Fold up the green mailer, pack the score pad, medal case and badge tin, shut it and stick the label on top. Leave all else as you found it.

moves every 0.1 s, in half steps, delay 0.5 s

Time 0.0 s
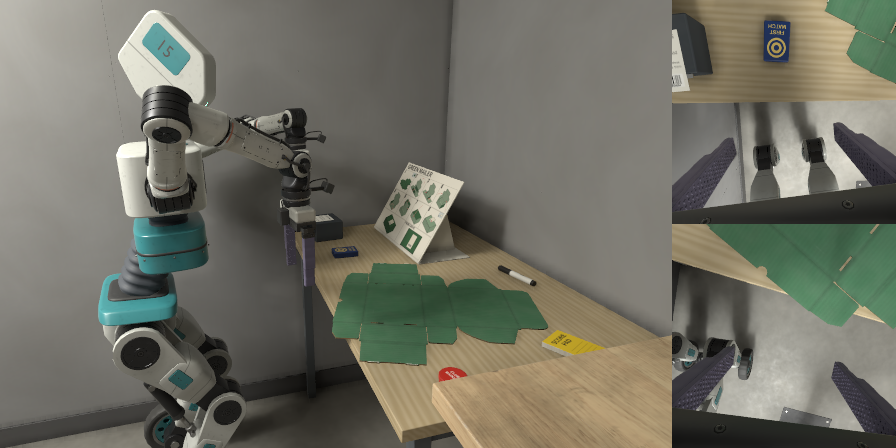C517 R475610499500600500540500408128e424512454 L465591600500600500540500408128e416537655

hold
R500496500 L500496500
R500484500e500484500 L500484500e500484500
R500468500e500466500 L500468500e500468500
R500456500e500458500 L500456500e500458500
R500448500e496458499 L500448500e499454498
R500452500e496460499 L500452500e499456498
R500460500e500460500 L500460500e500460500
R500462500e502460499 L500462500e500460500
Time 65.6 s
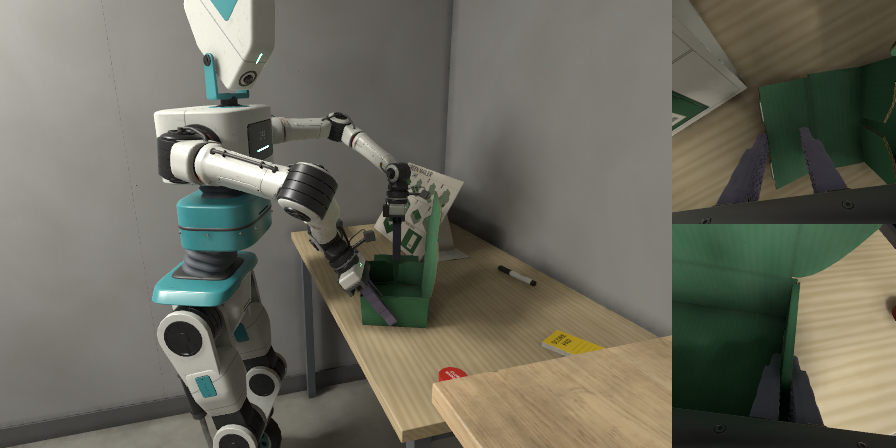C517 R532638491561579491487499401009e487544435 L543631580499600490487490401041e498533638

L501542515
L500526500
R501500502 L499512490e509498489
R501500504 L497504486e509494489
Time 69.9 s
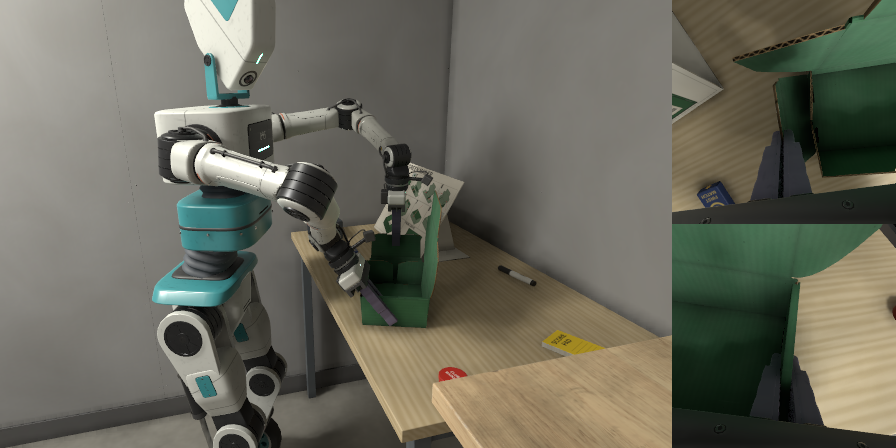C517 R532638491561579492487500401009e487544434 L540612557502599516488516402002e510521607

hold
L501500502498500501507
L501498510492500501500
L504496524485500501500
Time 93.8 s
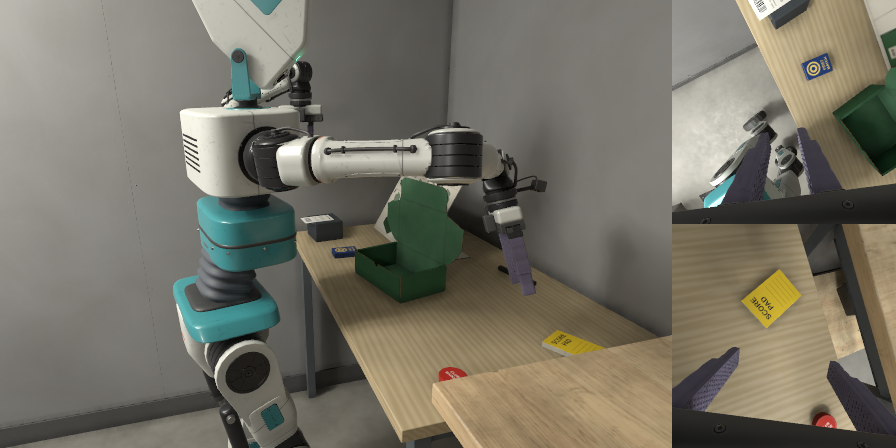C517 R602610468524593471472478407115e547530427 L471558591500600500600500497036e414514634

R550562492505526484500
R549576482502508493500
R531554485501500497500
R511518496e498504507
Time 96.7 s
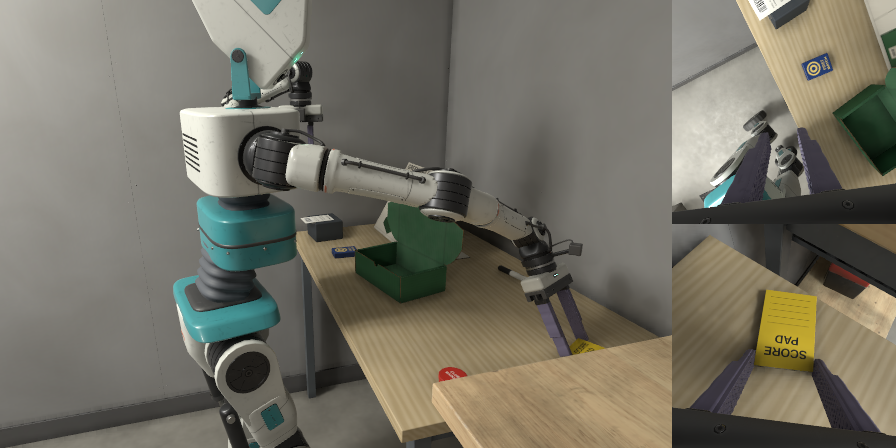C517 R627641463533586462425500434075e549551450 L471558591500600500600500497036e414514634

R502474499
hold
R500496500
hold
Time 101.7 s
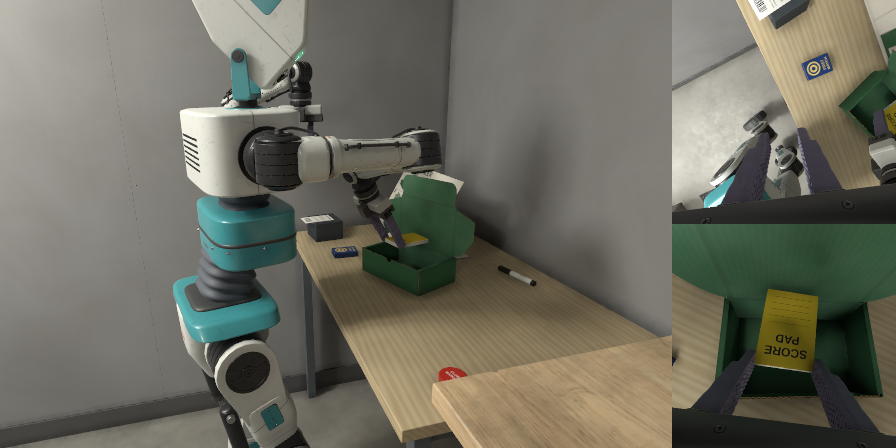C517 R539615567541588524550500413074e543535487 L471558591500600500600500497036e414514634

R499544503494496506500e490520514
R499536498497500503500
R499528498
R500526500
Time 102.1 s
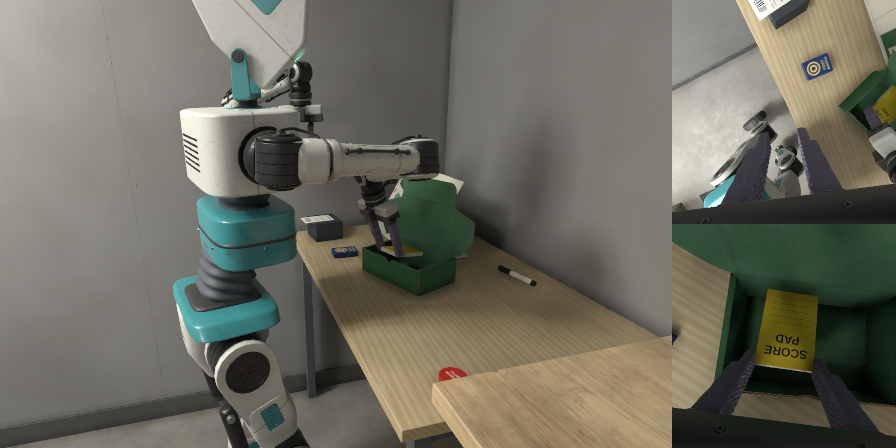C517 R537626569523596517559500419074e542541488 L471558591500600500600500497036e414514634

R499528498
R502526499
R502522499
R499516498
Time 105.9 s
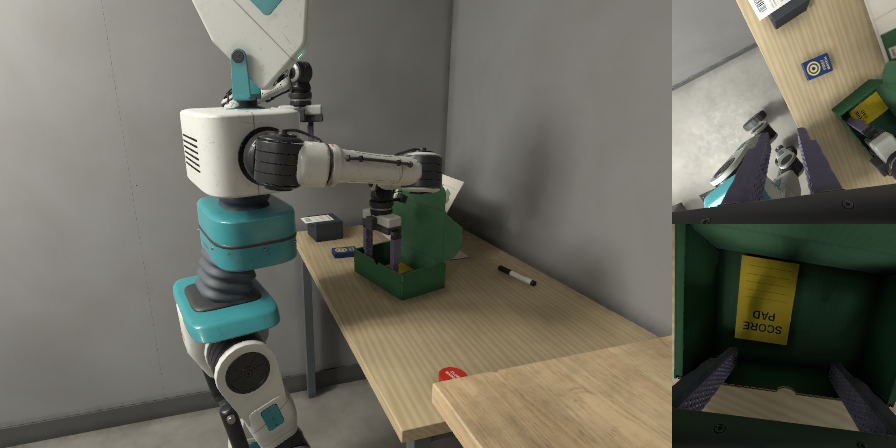C517 R529632555500600500551500414120e544546484 L471558591500600500600500497036e414514634

R504416429498476501460 L537588530506550494530
R502432413498470501460 L538592532506552494500
R503444402498468501462 L539594533506552494500
R502450398498466501500e507470403 L539592535506550494500
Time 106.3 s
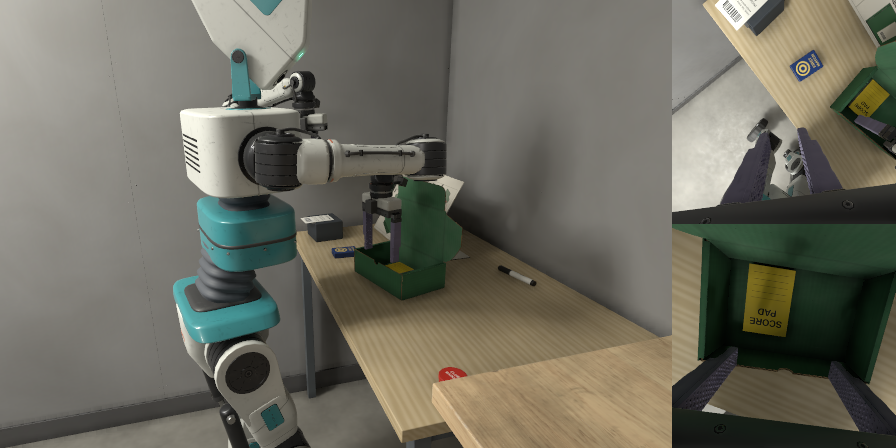C517 R529614553500600500552500414120e546534479 L476569594503600501595497469057e414520635

R502450398498464501500 L539588535506550494500e503520501
R503444402496460501500 L537580534508550493500e507518502
R503434408496458501500 L537572534510550492500e511522501
R504428412498456501500 L536574530508548493500e515524499
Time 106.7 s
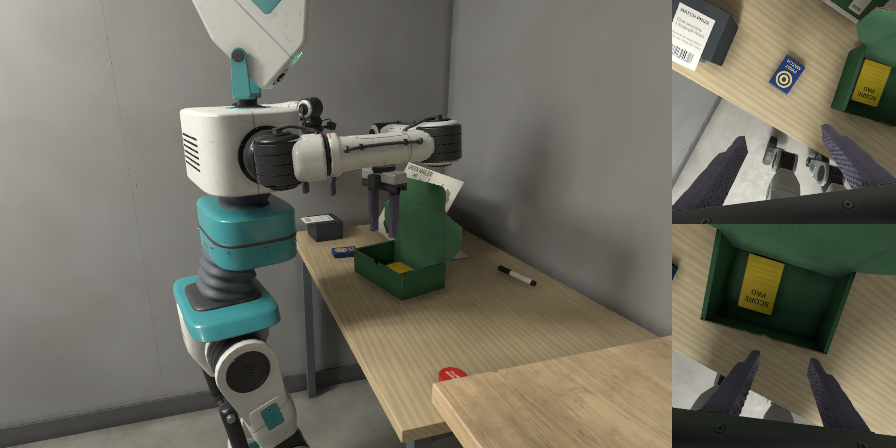C517 R529596537501600501566500425042e550526462 L485589600508600502576495435097e414528636

R505428414498454501500 L534580526509542495500e519524500
R505428414498454501500 L532590519507526496500e531526498
R506430411496456501500 L525592513
R507434407496462501500 L515558506
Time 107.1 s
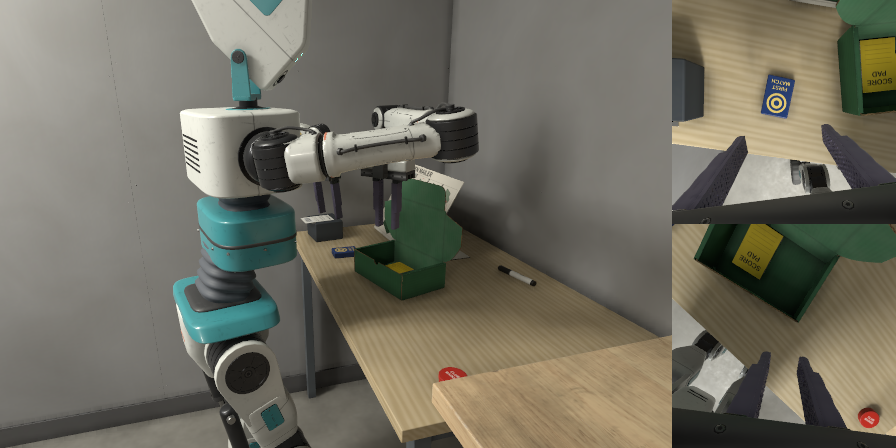C517 R530584515501600501585500447035e549520440 L493608608513599503545496411097e416533636

R507442413498468501500 L505518503
R504466444499480503500
L500498500500500500500
R502500499
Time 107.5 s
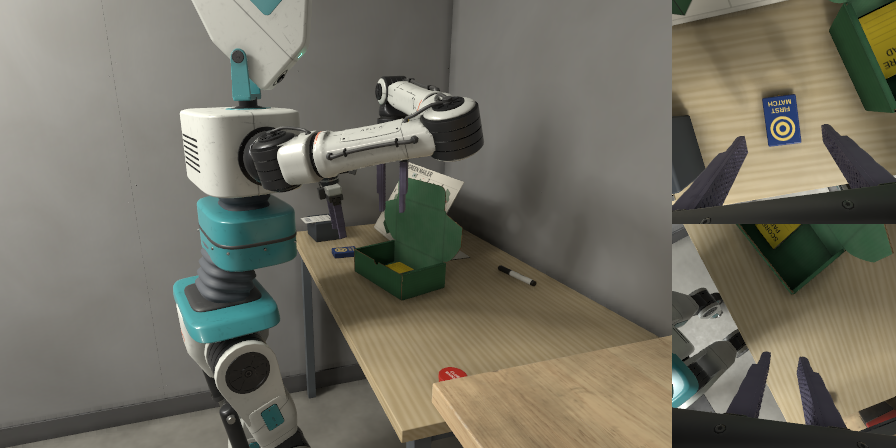C517 R531568496501600501598499478035e543518422 L500627613517599504521500402097e422539636

hold
L500502500
L503522501
L505542503
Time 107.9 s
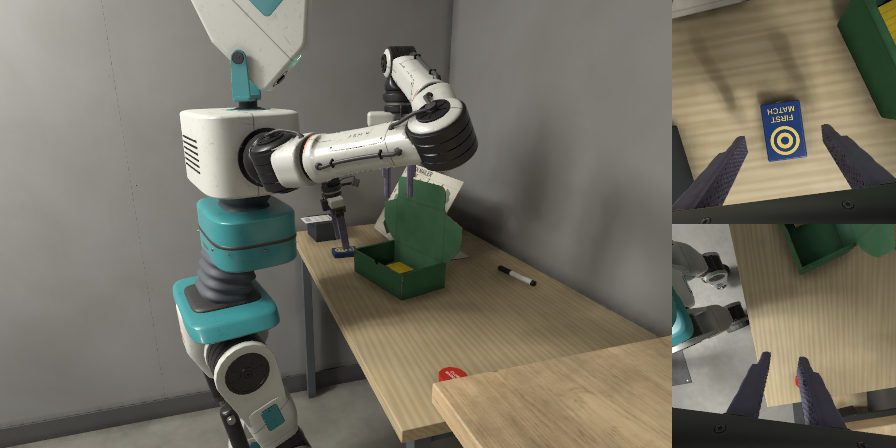C517 R532558482500600501600500497035e538519412 L501631613517598504522500402097e423540636

L507544502
L504532501
L503520501
L502510499
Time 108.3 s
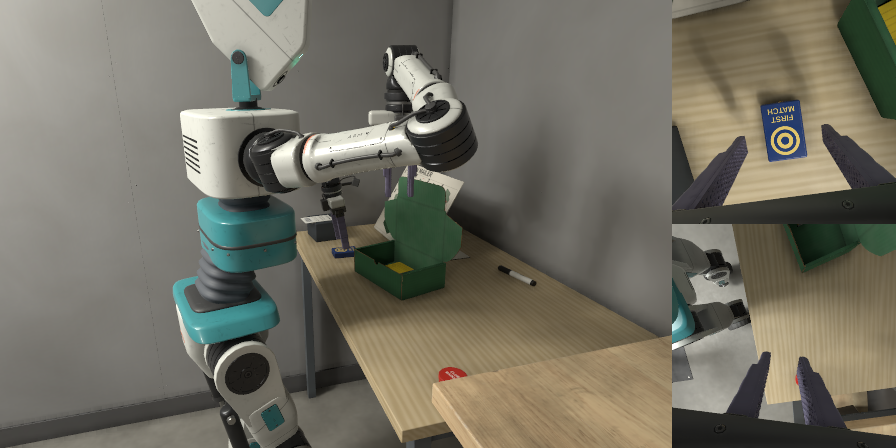C517 R532558482500600500600500497035e538519412 L501632614517598504521500402097e423541636

hold
hold
L501500502500500500460
L501500502500500500460
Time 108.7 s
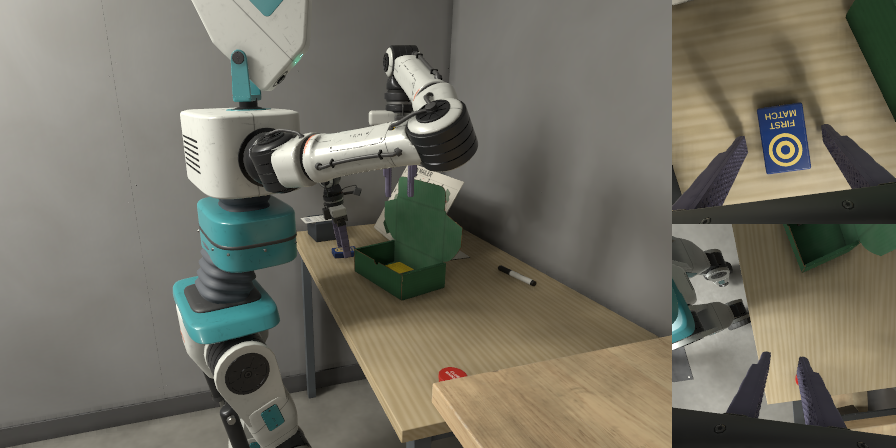C517 R532558482500600500600500497035e538519412 L502640614517599504522500402097e426544635

L500500500500500500460
L500500500500500500467
hold
hold
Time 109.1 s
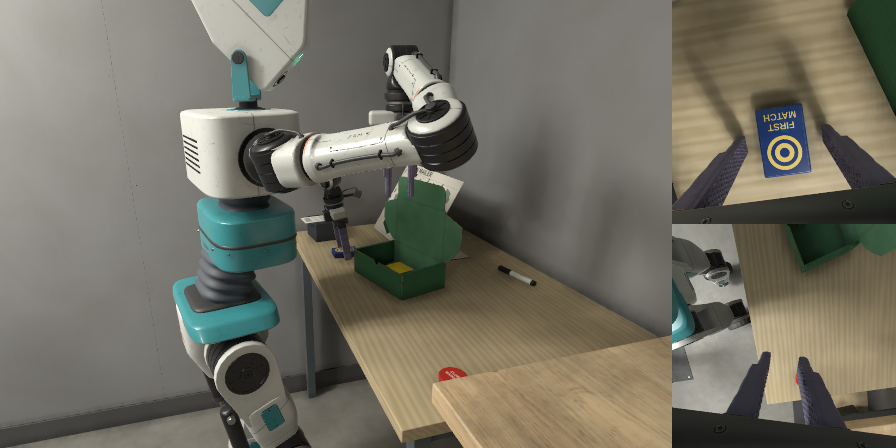C517 R532558482500600500600500497035e538519412 L502641614517598504521500402097e426544635

hold
hold
L500498500500500500504
L500486500
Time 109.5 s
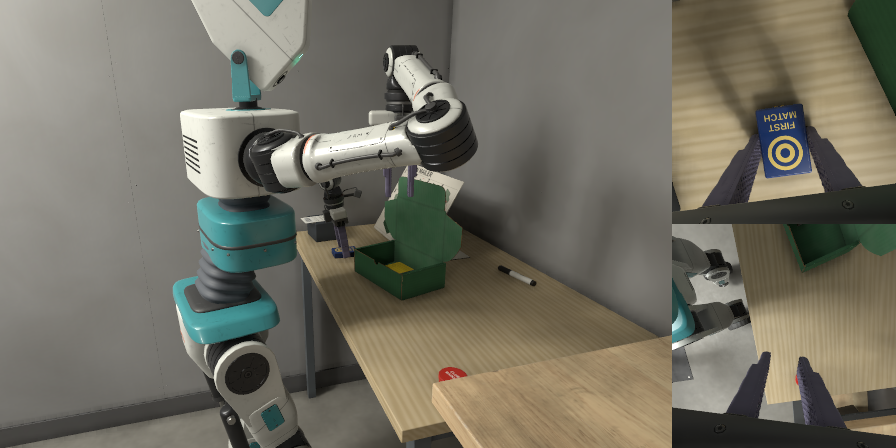C517 R532558482500600500600500497035e538519412 L502641614517598504521500402058e426544635

L500474500
L500480500
L499492498
hold
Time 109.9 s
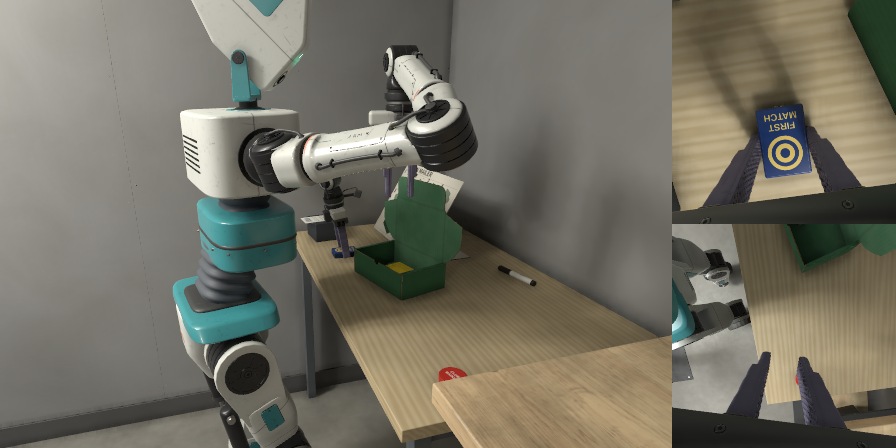C517 R532558482500600500600500497035e538519412 L502641614517598504521500402057e426544635

hold
hold
hold
L511454488
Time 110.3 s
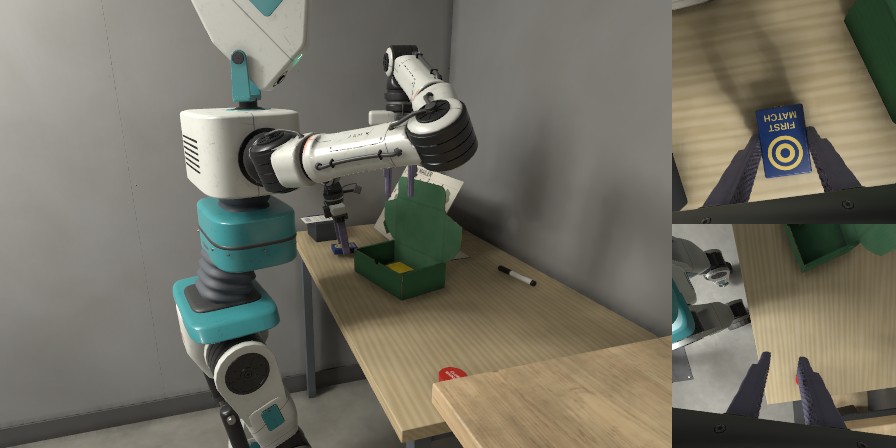C517 R532558482500600500600500497035e538519412 L502638614517598504521500402057e425543635

L522410471500498500500
L536408450500494500500
R500500500 L548430429500490500500
L555452412501488502500
L552466404500488500500e595488470
L533476404500484500500e579488471
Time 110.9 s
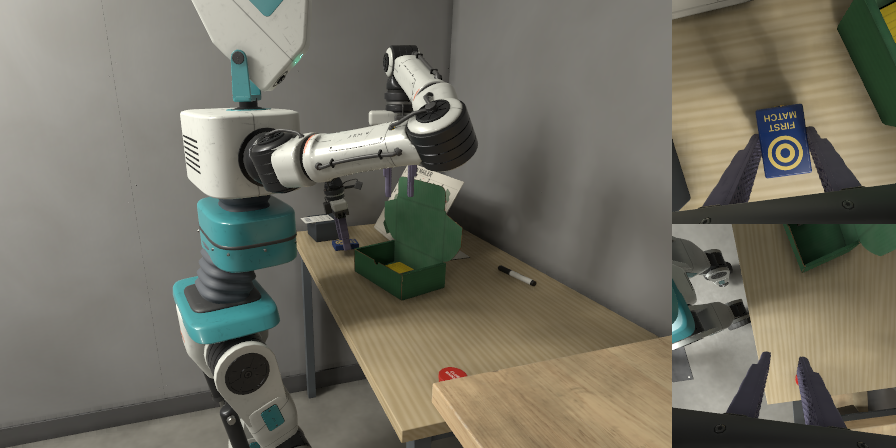C517 R532558482500600500600500497035e538519412 L504631612517598504522500402057e425542635

L517480408497480499500e569492468
L526484415497482499500
L547480425500484500500
L569480428500486500500
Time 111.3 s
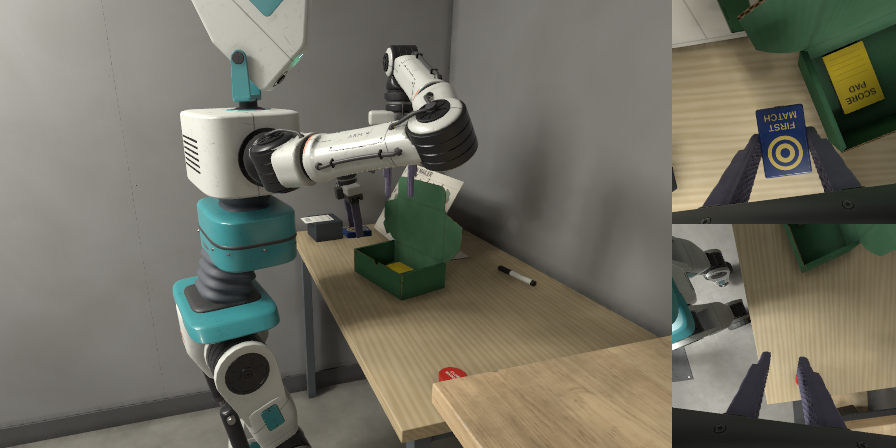C517 R532558482500600500600500497035e538518412 L515616593516599506530501405057e444537631

L584482430499490498500
L591488431499492498500
L594492435499492498500
L583504445499494498500
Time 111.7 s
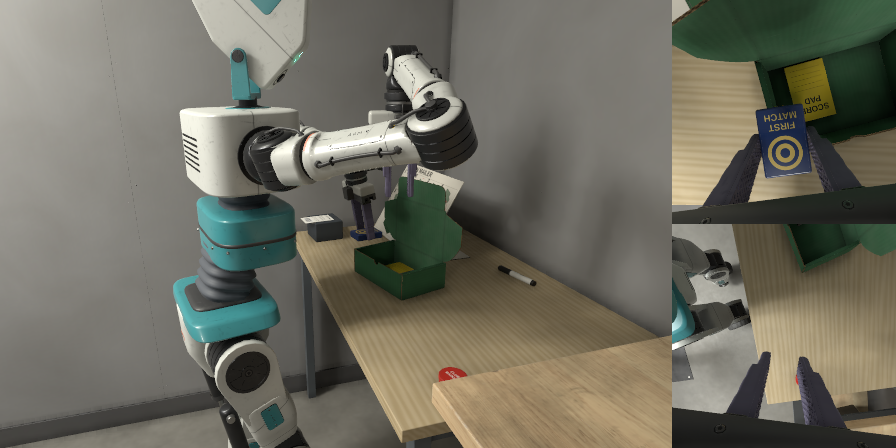C517 R532558482500600500600500497035e538518412 L522612574515599508543501410057e460535622

L568518456
L544528475
L523530488
L509520497
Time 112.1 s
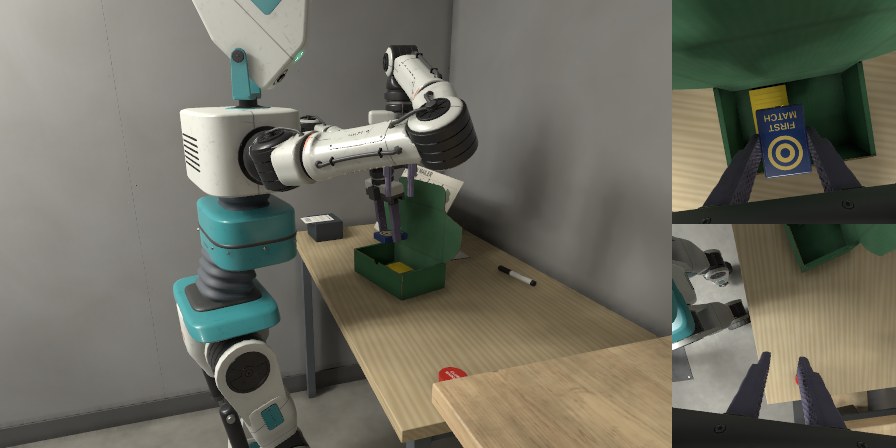C517 R532558482500600500600500497035e538518412 L542609559514599509550501413057e478535605

hold
hold
hold
L504528505500498500500
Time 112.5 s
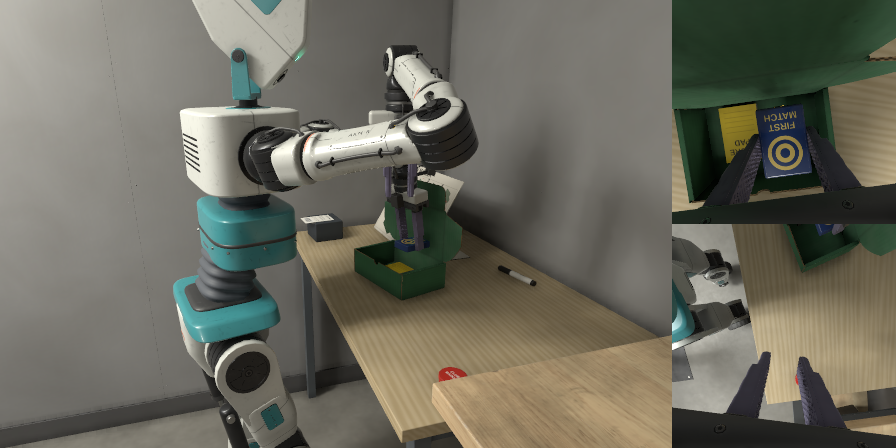C517 R532558482500600500600500497035e538518412 L552613552514599509551500414057e485538595

L507556508500496500500
L504568505
L501568502
L500568500
L500564500
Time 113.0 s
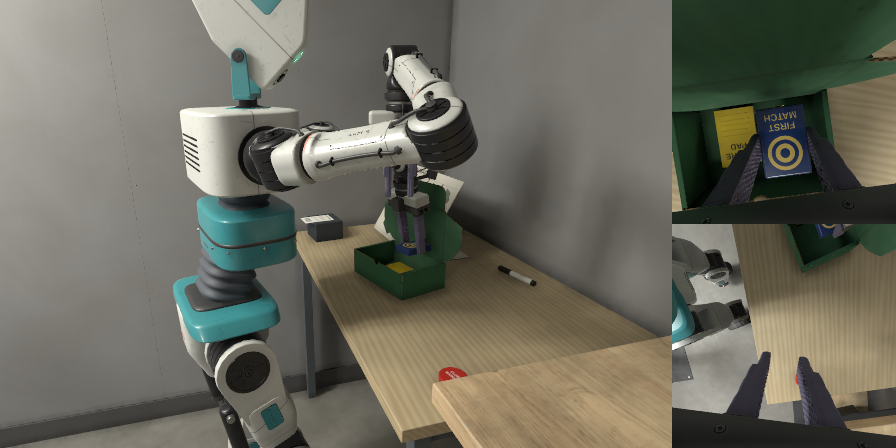C517 R532558482500600500600500497035e538518412 L552615552515598509551500414057e485540594

L500546500
L500528500
L500516500
L500510500500500500513
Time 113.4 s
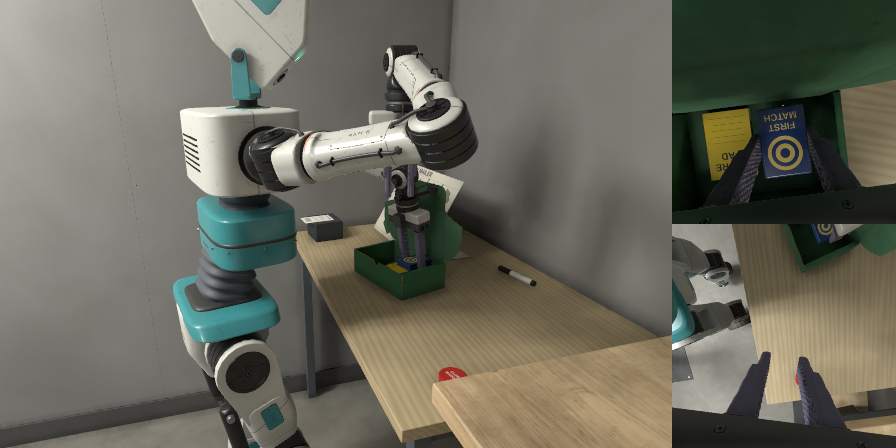C517 R532558482500600500600500497035e538518412 L553631553514599509552500415057e485548591

hold
hold
hold
hold
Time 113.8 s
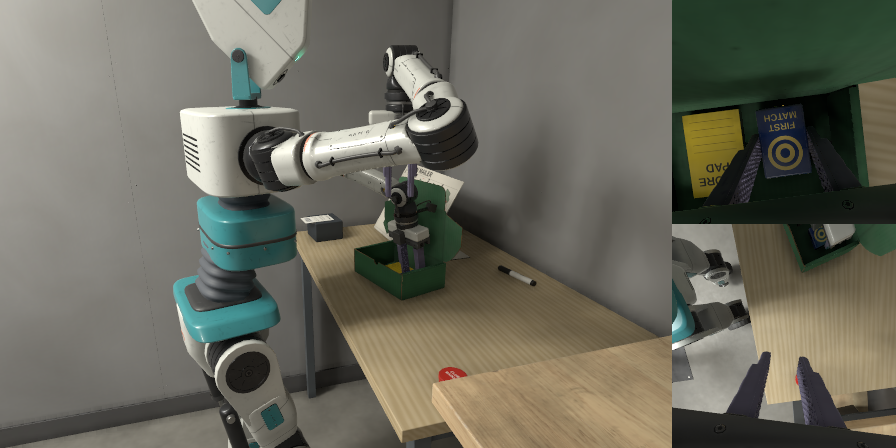C517 R532558482500600500600500497035e538518412 L553639553515599509552500415057e485552590

hold
hold
hold
hold
hold
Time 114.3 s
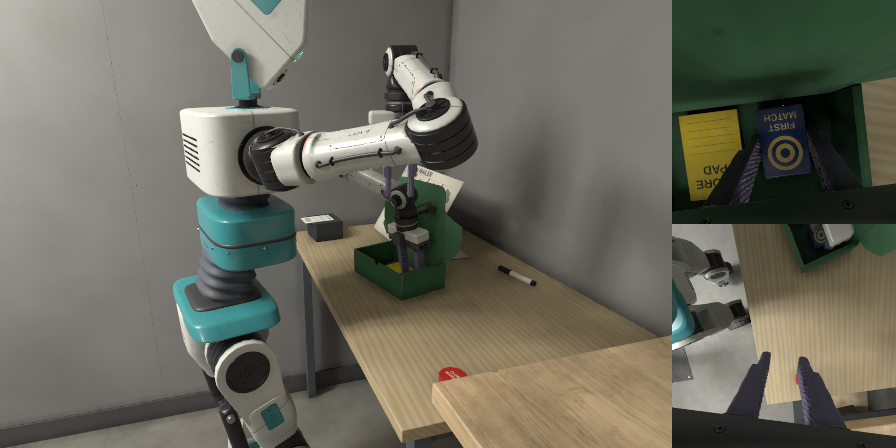C517 R532558482500600500600500497035e538518412 L553640553515599509552500415057e485552589

R516534484501518496500 L500456500
R531568473503538495500 L498412501500500500465
R544584479504546494500 L489390504
R552584497504548494540 L472392511500496500500
R558578529504548494540 L452402527496486501500
R562568553506546492540 L432414536494478502500
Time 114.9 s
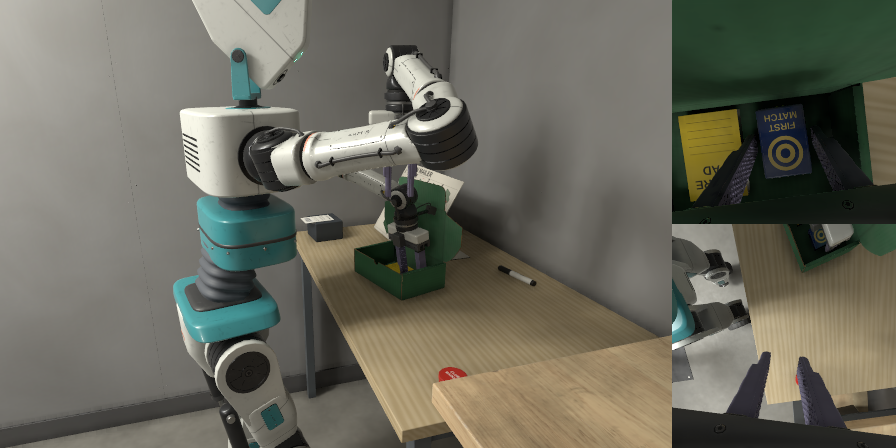C517 R532559482500600500600500496035e537520410 L553640553514599509552500415070e485551590

R558558554506542494540 L417430541493474504500
R548550543506538494540e520510529 L407440544493472504500
R535540522504530494529e510502516 L404446547495472504500
R522532501505524496500e497506497 L400448548495472504500
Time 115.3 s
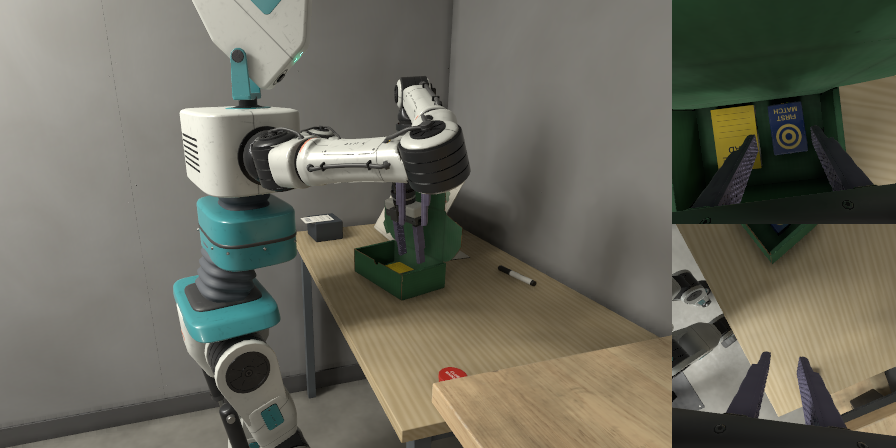C517 R542577479504600502592497461035e535527406 L549616555516598509554499416051e482538600

R515538470507526496500 L402444548494470506500
R509548438507528496500 L408438546494466506500
R501550415506526498500 L411432543494464506500
R495550405504524499500 L415426541494464506500e425464534
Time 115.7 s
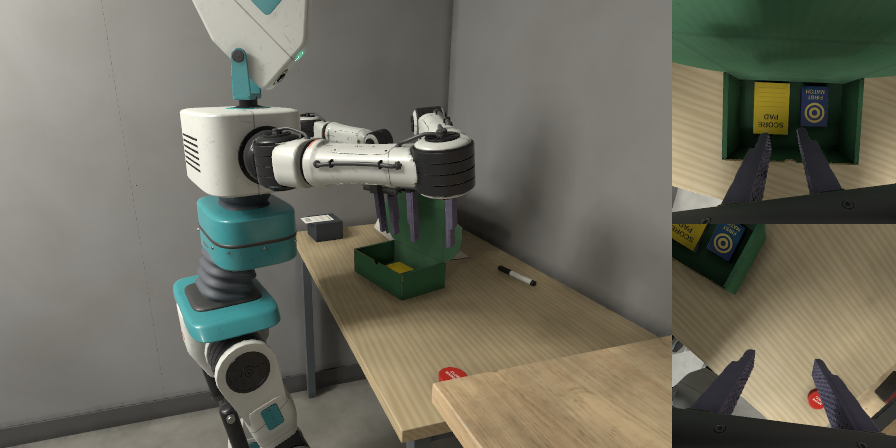C517 R554590489509600503576495435075e540530412 L531601564513599507570496428035e469531616

R492548401504522499500 L417424541494462506500e423462528
R490548400504520499500 L416424539494462508500
R490550400503520497500 L412428540494462508500
R490554402503518497500 L410430541496462508500
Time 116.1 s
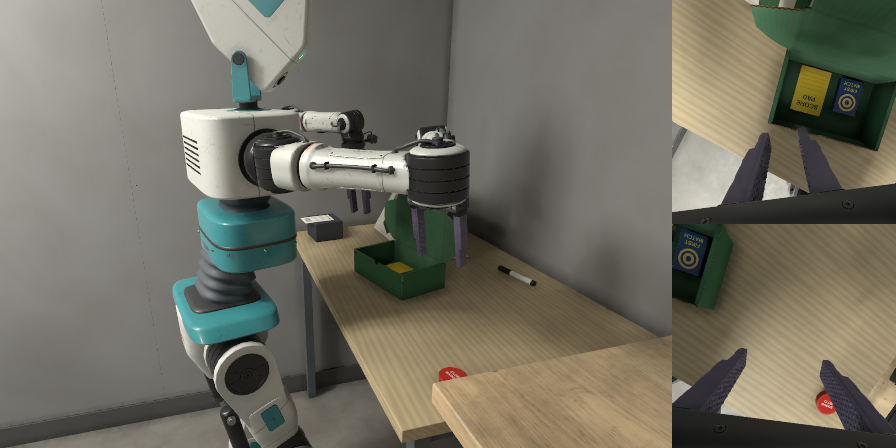C517 R557599480512599505561497421096e531534400 L510588574509599505585495447035e451526628

R492560406502512499500 L407434542496464508500
R494568413500506500500 L412442538496470508500
R498572437 L445466525497482505500
R502566463 L482490508
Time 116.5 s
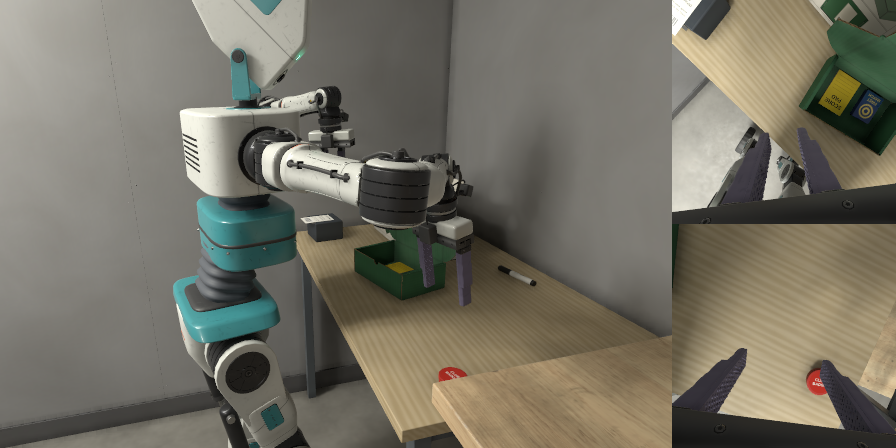C517 R555608461514599507549499413096e516534388 L494574582505600503595496469035e438520632

R505542484500500500500
R503514495
L498500501
hold
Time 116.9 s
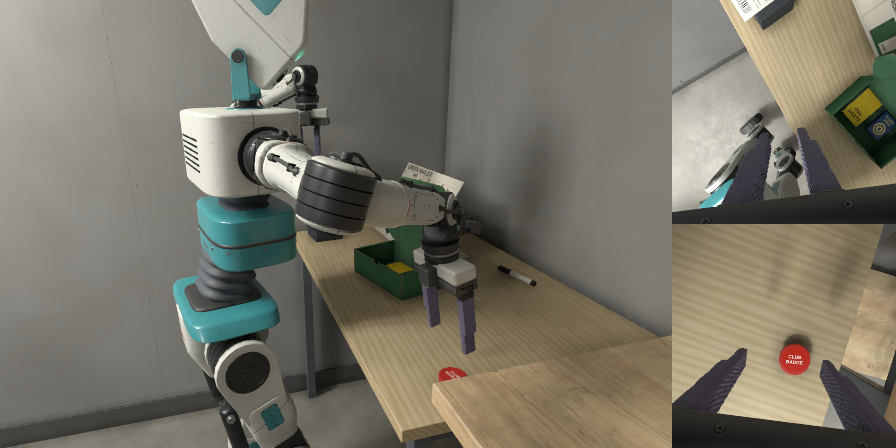C517 R553624438516598507540500408096e498532379 L473558591501600500600499496035e417518635

hold
hold
R500524506
R501544510
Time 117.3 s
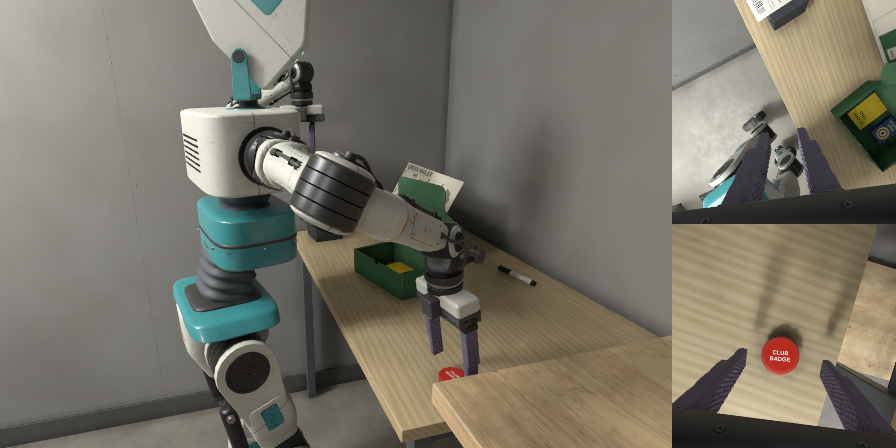C517 R554631435516598507540500408096e499532379 L472558592500600500600500497035e417518635

R505544509
R505532503
R503520501
R501510502
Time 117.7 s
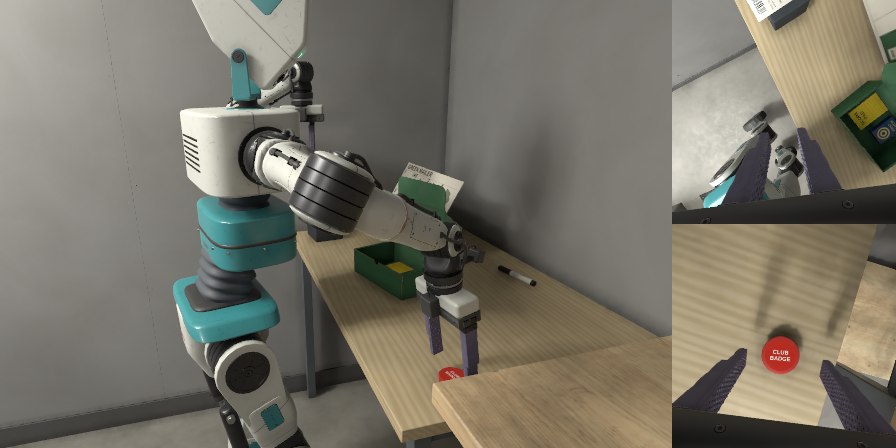C517 R554632435516598507540500408096e499532379 L472558592500600500600500497035e417518635

hold
R500500500
R499500498500500500460
R500500500500500500460
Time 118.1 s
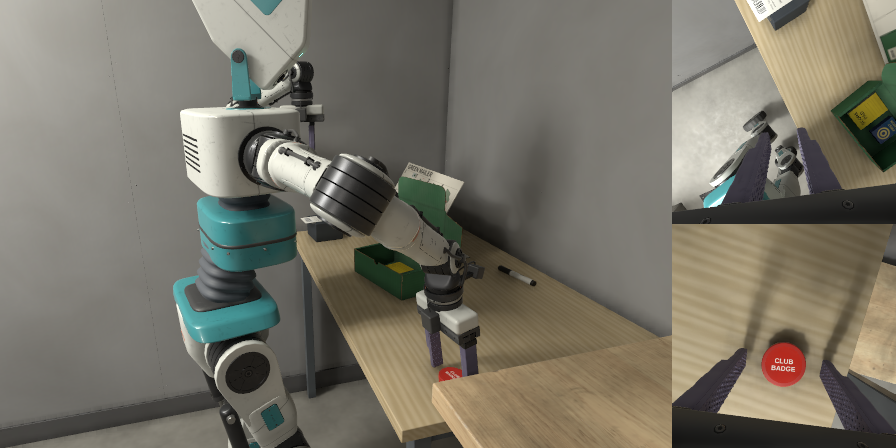C517 R555641436516598507540500408096e505533382 L472558592500600500600500497035e417518635

R500500500500500500460
R500500500500500500460
R500500500500500500475
hold
hold
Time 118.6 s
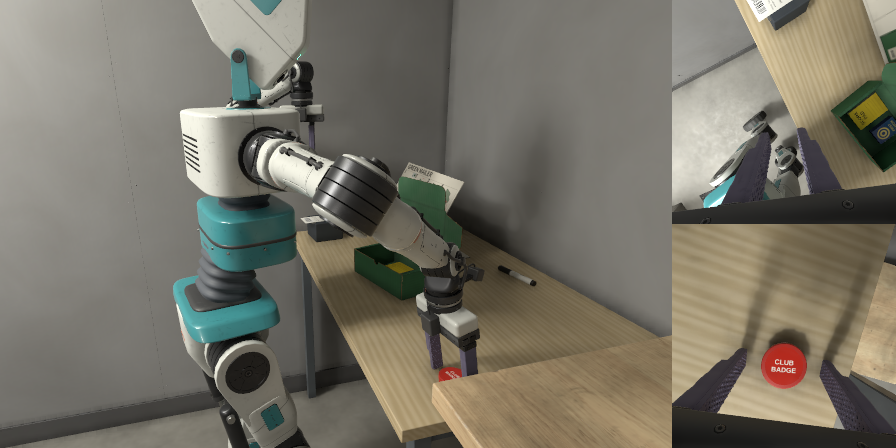C517 R555641437516598507540500408095e506534382 L472558592500600500600500497035e417518635

hold
R500498500
R500486500
R500474500
